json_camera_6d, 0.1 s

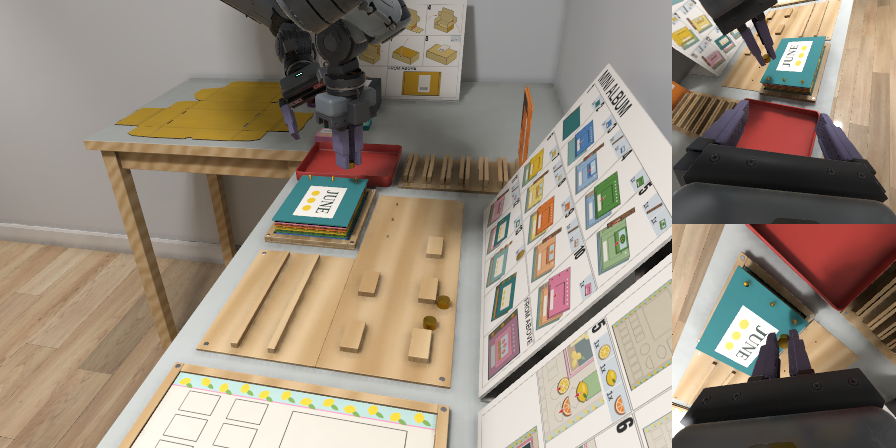R 23 -117 915, 6 86 51, 82 -34 46, 17. L -40 -211 1045, 26 88 -41, -89 38 25, 94. Base. Camera 463, -5 -86 -52
{"right": {"position": [0.023, -0.117, 0.915], "rotation": [-0.571, -0.393, 0.721, 0.819, -0.337, 0.465], "gripper": 0.017}, "left": {"position": [-0.040, -0.211, 1.045], "rotation": [-0.372, -0.298, -0.879, -0.892, 0.378, 0.249], "gripper": 0.094}, "base": [0.000, 0.000, 0.000]}

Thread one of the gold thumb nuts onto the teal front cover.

{"right": {"position": [0.004, -0.131, 0.927], "rotation": [-0.832, -0.247, 0.497, 0.552, -0.460, 0.695], "gripper": 0.010}, "left": {"position": [-0.040, -0.211, 1.045], "rotation": [-0.372, -0.298, -0.879, -0.892, 0.378, 0.249], "gripper": 0.094}, "base": [0.000, 0.000, 0.000]}
